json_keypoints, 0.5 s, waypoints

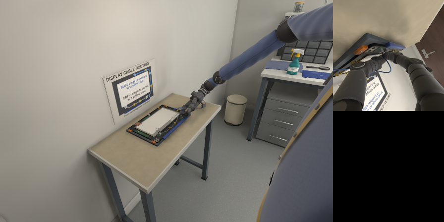R 766 -406 871, 11 90 -42, -82 32 48, 42, tips 0 -17 180, 15 -3 170, -15 97 175. Base. Camera 164 330 1468, 61 -59 -52, -72 -70 -5
{"arm": {"points": [753.5, -514.5, 921.4, 791.6, -416.3, 856.0, 741.0, -396.6, 885.5], "thumb": [0.0, -17.4, 179.7], "index": [15.2, -2.9, 170.0], "middle": [-15.2, 96.7, 175.3]}, "base": [0.0, 0.0, 0.000]}

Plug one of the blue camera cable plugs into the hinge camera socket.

{"arm": {"points": [754.2, -513.9, 918.7, 786.0, -413.3, 857.1, 748.0, -398.4, 879.2], "thumb": [0.0, -8.7, 176.7], "index": [15.2, -8.2, 168.4], "middle": [-15.2, 96.5, 175.2]}}
